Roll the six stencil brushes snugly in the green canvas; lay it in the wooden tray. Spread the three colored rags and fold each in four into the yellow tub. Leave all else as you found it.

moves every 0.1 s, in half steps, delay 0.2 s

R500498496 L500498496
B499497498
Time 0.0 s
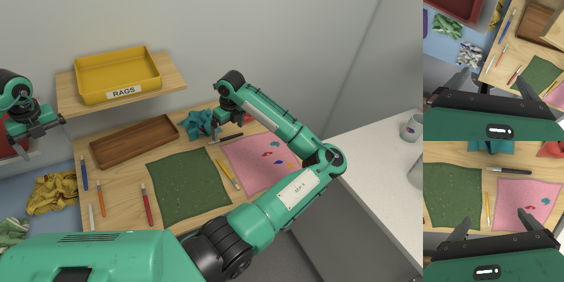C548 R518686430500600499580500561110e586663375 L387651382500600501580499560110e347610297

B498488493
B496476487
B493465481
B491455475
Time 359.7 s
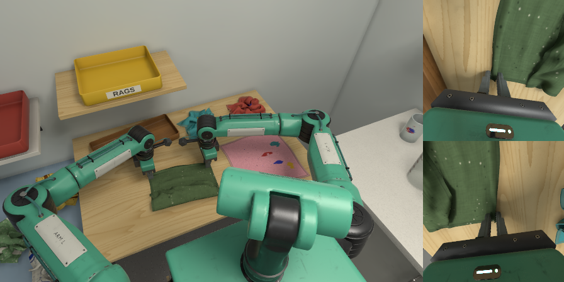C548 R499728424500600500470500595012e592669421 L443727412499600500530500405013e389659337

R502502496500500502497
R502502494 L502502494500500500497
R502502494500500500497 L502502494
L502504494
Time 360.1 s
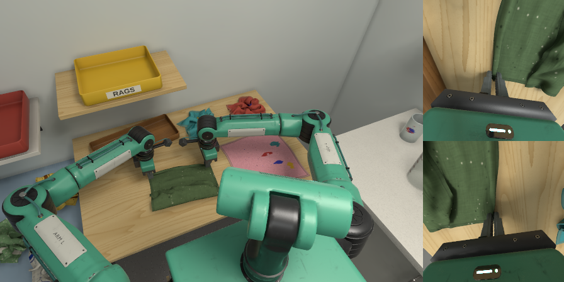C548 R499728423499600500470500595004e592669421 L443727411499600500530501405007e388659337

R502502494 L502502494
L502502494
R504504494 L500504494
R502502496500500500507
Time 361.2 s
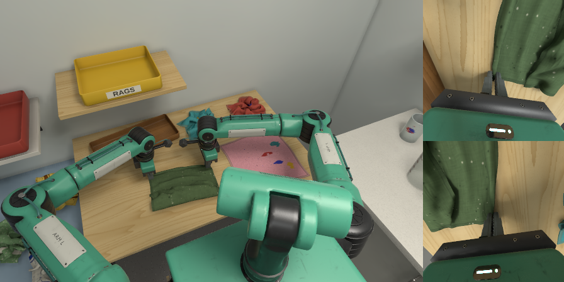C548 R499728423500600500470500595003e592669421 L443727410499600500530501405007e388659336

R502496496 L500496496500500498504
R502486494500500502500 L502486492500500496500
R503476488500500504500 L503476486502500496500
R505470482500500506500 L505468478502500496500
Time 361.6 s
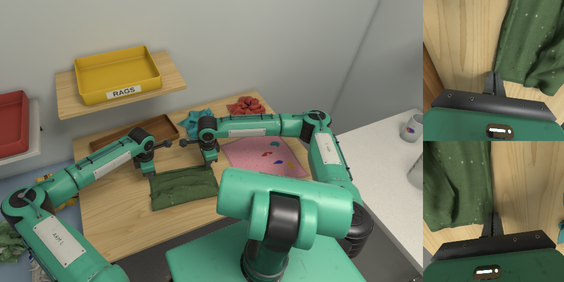C548 R499728422500600500470500595002e593669421 L443727410500600500530500405002e388659336

R505468478 L507466474502500498500
R505470478502500502500 L507468476504500500500
R505474478504500502500 L507472476506500500500
R507476476506500502500 L507476474506500502500
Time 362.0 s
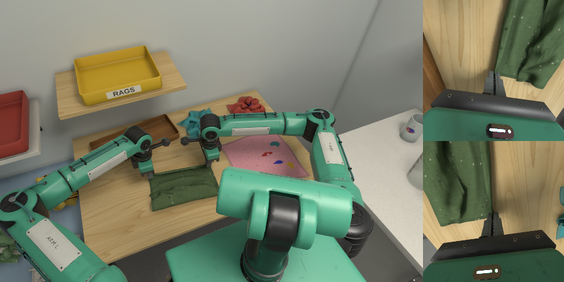C548 R500722419496600500470499595002e595668421 L444721406503600502530501405002e385657332

R509478472508500502500 L509478470506500502500
R509480470508500502500 L510478465506500502500
R509482470508500502500 L510482463508500504500
R508486468508500504500 L510488463508500504500e487488479
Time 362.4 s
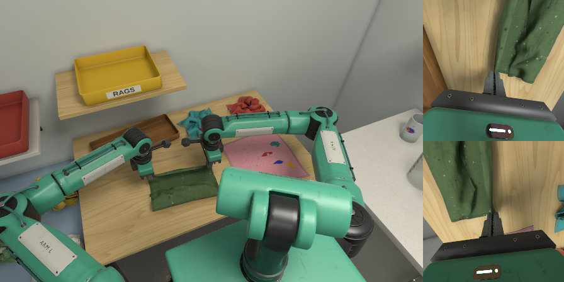C548 R501717414495600504470494595002e597665421 L445716401502600506530506405002e382654328

R508490466508500504500e504492500 L510492463510500504500
R508492466510500504500 L510492463510500504500
R508494466512500503500 L510494463512500503500
R510498465512500503500 L510496461512500503500
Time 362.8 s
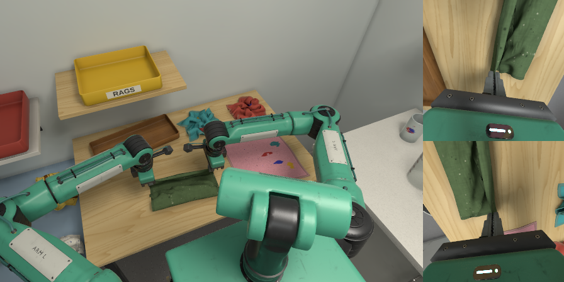C548 R503715408493599511470488595002e598664421 L447713393499599513530513405002e379652323

R510498465514500505500 L510498461514500503500
R510500465516500505500 L510498461514500505500
R508502466516500505500 L510500463516500505500
R508504466516500505500 L510502463516500505500
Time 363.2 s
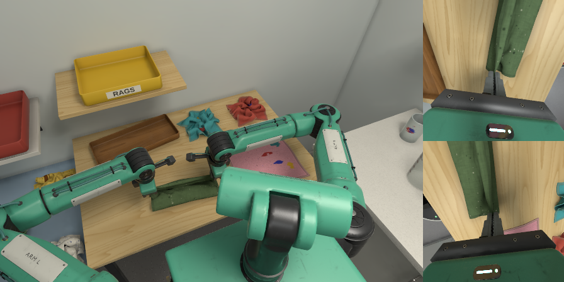C548 R505714401490597520471477593002e598663421 L449713385497597523530523407002e376652318

R508506468514500505500 L510508465514500505500
R507508472514500503500 L509510470512500505500
R505510480510500504500 L507508476510500504500
R505508486508500502500 L505506484508500502500
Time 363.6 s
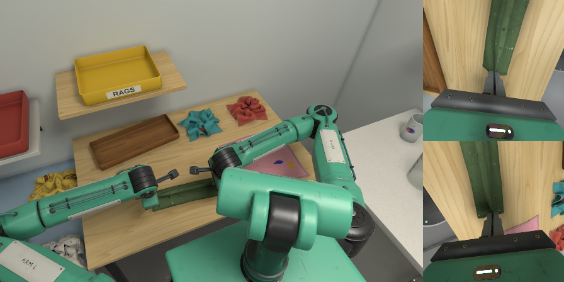C548 R507715394486594532472465590002e595664421 L451714378493594534528535411002e375653314

R504504492
R502500496 L502500496
hold
hold
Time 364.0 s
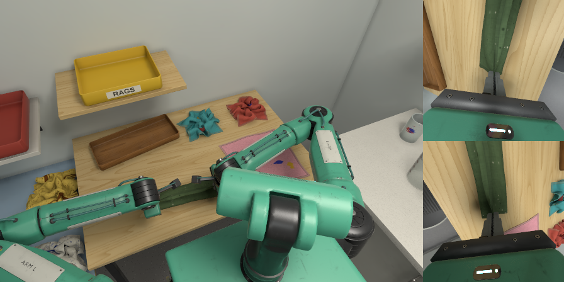C548 R507717391485591538472459587002e593665421 L452715374492592539528540413002e374655312

L502498498
R504500494500500502500 L504500496502500502500
R504502490 L504502492
R505504486502498504500 L505502488504502500500
R507504484 L505502486
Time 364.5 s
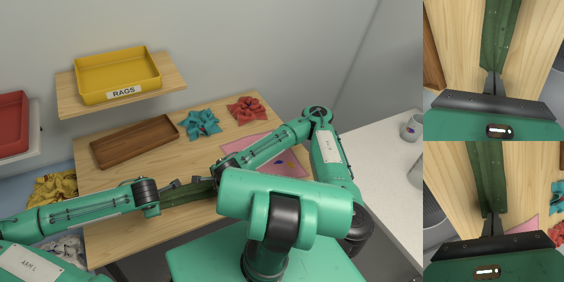C548 R507717390484591537473460587002e593665421 L452715374491591540528541413002e374655312

R507504484502500504500 L505506484502502498500
R505506486 L505508486502500498500
R503508488500498502500 L503508488
R503510488e500502500 L503508488
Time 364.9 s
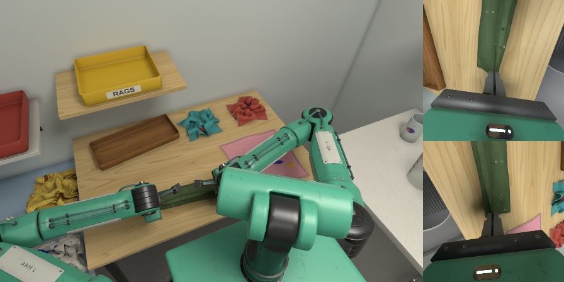C548 R509718387482591538473458587002e593667421 L453717371492591542527542413002e373656311

R504508490 L504506492500502498500
R504504494500500502500 L504504494
R502502496
hold
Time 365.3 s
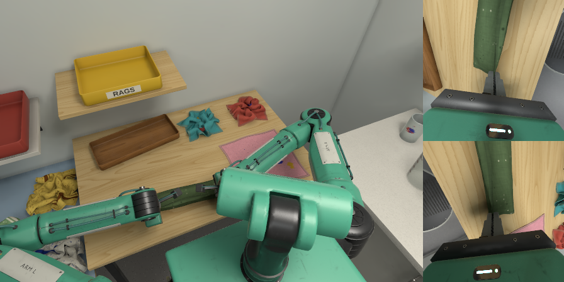C548 R509720385481590538473458586002e593668421 L454719369494591542527542413002e373658309

hold
hold
R502498498500500500540 L500498498502500500540
R502498498500500500540 L500498498502500500540
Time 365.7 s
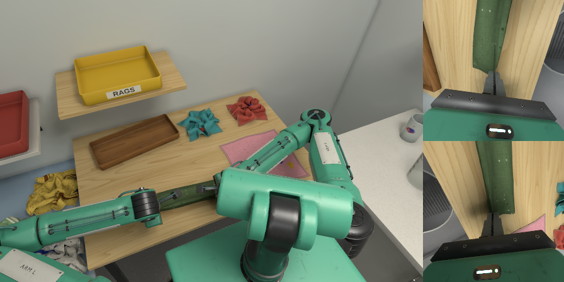C548 R509721385480590538473458586002e593668421 L454719369494591542527542413002e373658309

R502498498500500500540 L502500498500500500528
R502498500500500500521
hold
hold
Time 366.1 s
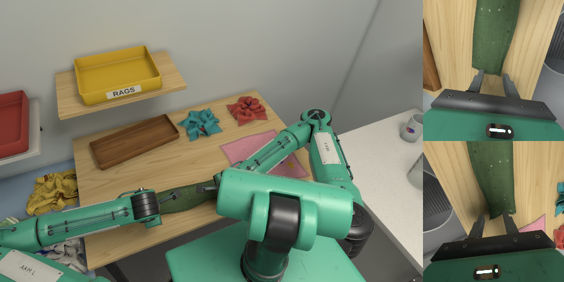C548 R509720385480590538473458586042e593668421 L454719369494590543527542414044e373658309

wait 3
R502498498498502498500 L500496502496500502500
R502496496496504496500 L498494502494502502500
R502496498494504494500 L496496504490502500500
R504498498490504493500e500496500 L496502504488500501500e504486510
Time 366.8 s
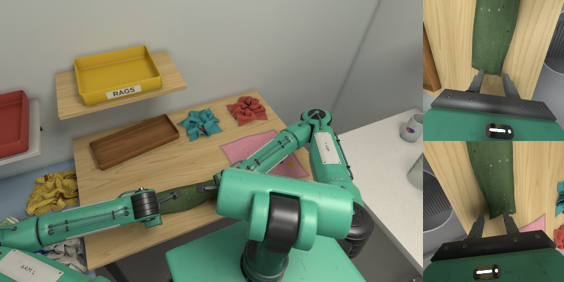C548 R509720385481591537473459587044e593668421 L454719369494591541527541413044e373658310

R504502500488504493500 L498506504488500501500
R504506500490504493500 L498508504486502499500
R504508500490502495500 L498508502488500499500
R502510500490502495500 L498510502490500500500
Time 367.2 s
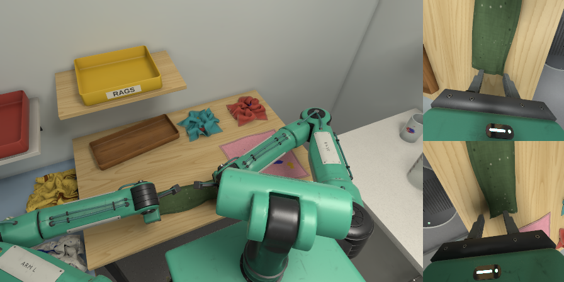C548 R510720385487594532474466590044e593667421 L453719370494594534526535410044e374656311

R502512500492502494500 L500512500492500500500
R502512498494502496500 L502514500494500500500
R500514500496502498500 L500514500494500500500
R500514500496502498500 L500514500
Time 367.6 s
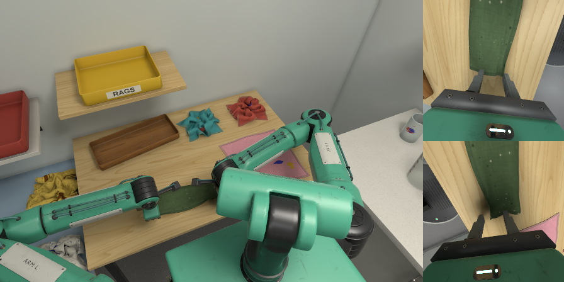C548 R510723385492597525474474593044e593669421 L452722371494596526526527407044e374656313

R502512500498500498500 L502510498496502500500
R502508498498500498500 L502506498
hold
hold
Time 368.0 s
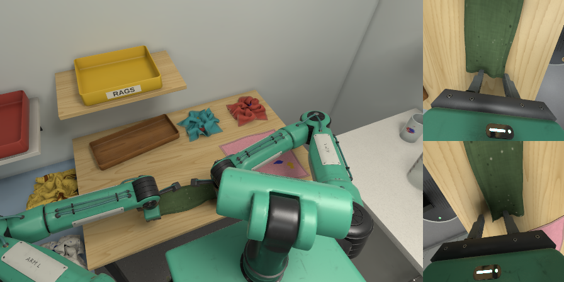C548 R510726385494597522475477594044e593670421 L452725371494597523525523406044e375657315

R500498500500500500497 L502498498500500500497
L500500500
R500498502500500500497 L500500502500500502497
L500498502
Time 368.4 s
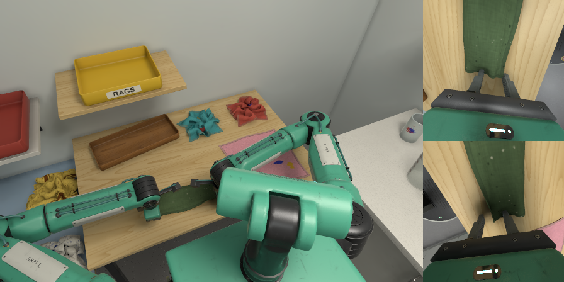C548 R510726385494598521475478594041e593671420 L452725371494597522525523406041e375658315

R500500502502500500497 L502498502500500500497
R500500502 L500498502
R500500502500500500497 L500498502500500500497
L500498502
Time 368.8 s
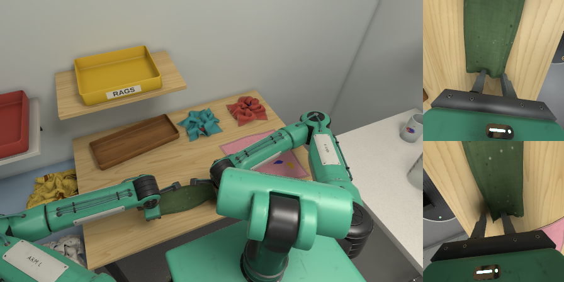C548 R510726386494597522475478594035e593671421 L452726372494597522525523406035e375658315

R502498502500500500497 L502500502500500500497
L502500502
R500498502500500500497 L500498502502500500497
hold
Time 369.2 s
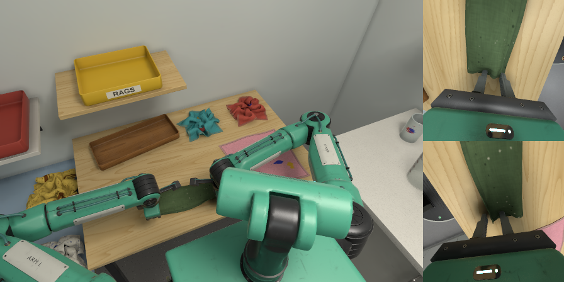C548 R509727387494597522475478594029e593671420 L452726373494597522525523406029e375658316

R500500502500500502497 L500498500500500500497
R500500502 L500500502
R500500502500500500497 L500500502500500500497
L500500502
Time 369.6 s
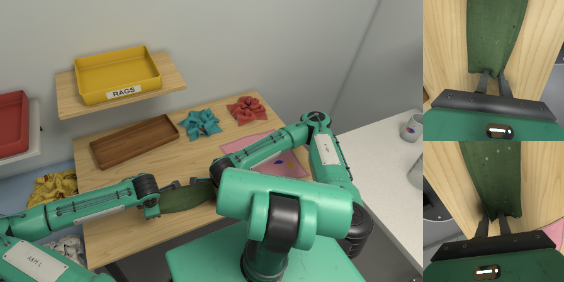C548 R509727388494597522475478594023e594671420 L451726373494597522525523406023e375658315

R500498502500500500497 L500498502500500500497
L500498502
R502498502500500500497 L502498502500500500497
hold
